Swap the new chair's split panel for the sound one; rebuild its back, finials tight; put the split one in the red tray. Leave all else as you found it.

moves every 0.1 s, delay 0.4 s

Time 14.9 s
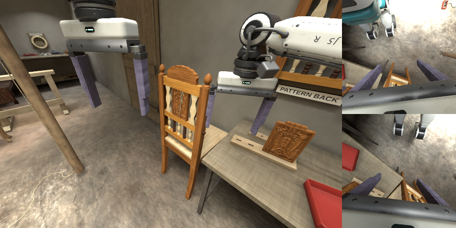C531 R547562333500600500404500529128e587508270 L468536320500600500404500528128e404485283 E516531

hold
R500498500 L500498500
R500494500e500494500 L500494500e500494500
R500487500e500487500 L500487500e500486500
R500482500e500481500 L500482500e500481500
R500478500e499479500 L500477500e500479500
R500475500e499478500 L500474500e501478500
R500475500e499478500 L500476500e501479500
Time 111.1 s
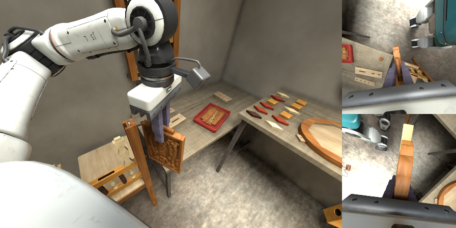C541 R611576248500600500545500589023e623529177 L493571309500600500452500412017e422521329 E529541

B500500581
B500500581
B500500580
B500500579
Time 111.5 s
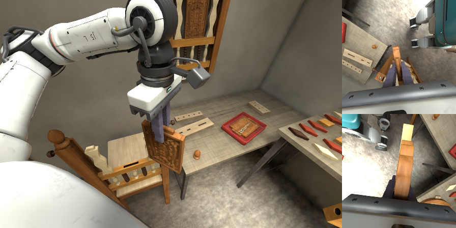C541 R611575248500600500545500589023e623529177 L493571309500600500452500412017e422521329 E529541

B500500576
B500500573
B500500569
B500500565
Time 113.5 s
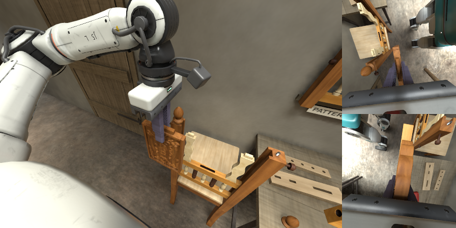C541 R611576247500600500545500589023e623529176 L493571309500600500452500412017e423521329 E529541

E379500
E374500
E385500
E411500
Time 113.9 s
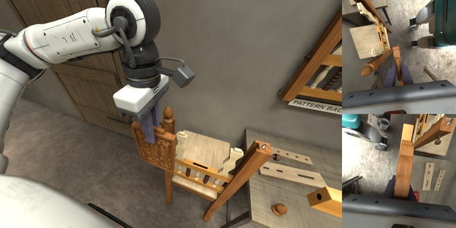C541 R606576268500600500528500596023e631529201 L479571307500600500469500405017e406521314 E518541

E446500
hold
hold
hold
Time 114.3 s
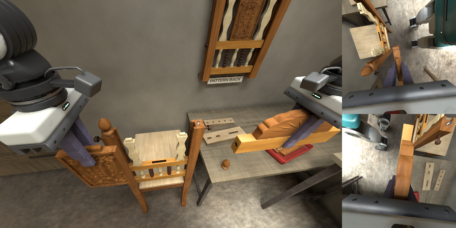C541 R577576313500600500481500598023e630529264 L447571289500600500516500401017e378521262 E491541

hold
hold
hold
L513506512
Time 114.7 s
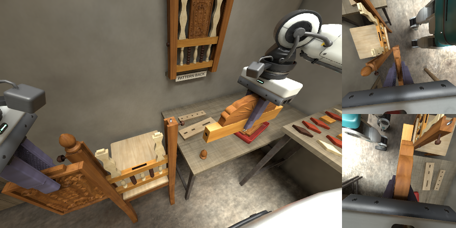C541 R560576326500600500463500593023e622529288 L437571279500600500534500406017e375521239 E480541

L527513525500499500500
L532515530
L531515530
L531515529501499499500
L531515529
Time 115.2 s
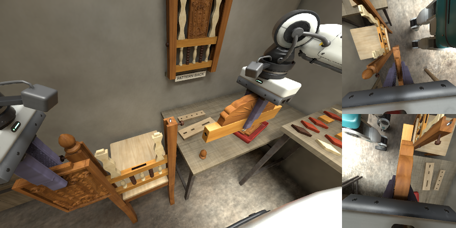C541 R560575326500600500463500593023e622529289 L441573282500600500534500406017e376521242 E480541

L529515529
L526515529501499500500
L518515529
L509516528
